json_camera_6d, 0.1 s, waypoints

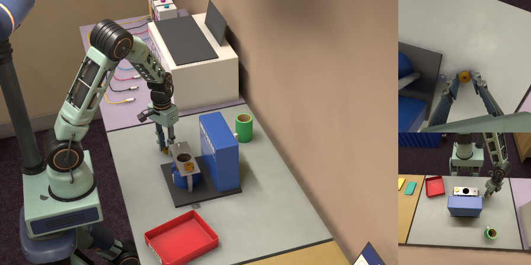R -117 54 2027, 5 80 60, -74 -37 56, 34. Base. Camera 1279, -5 -80 -60
{"arm": {"position": [-0.117, 0.054, 2.027], "rotation": [-0.675, 0.467, -0.571, -0.736, -0.374, 0.564], "gripper": 0.034}, "base": [0.000, 0.000, 0.000]}

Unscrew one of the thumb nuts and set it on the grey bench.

{"arm": {"position": [-0.117, 0.055, 2.027], "rotation": [-0.671, 0.466, -0.577, -0.740, -0.372, 0.560], "gripper": 0.048}, "base": [0.000, 0.000, 0.000]}
